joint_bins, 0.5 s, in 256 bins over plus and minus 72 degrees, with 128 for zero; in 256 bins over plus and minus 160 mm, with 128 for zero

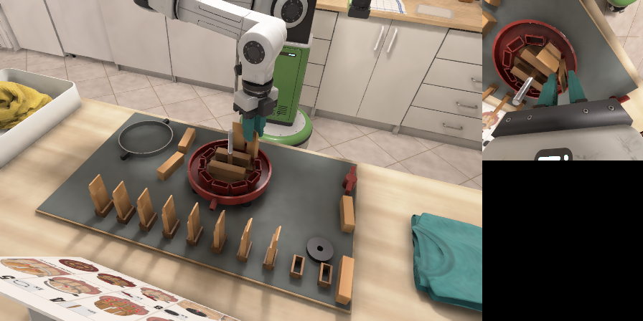R joints 62 99 -90 142 96 -82 28, 695 1 139, 0 1 -100, -78 63 1, 24. Torso joints 382. Base. Camera 1292 97 614, -71 -15 -69, -24 97 5

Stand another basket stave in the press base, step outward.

128 133 139 126 140 124 127 65 128 128 128 128
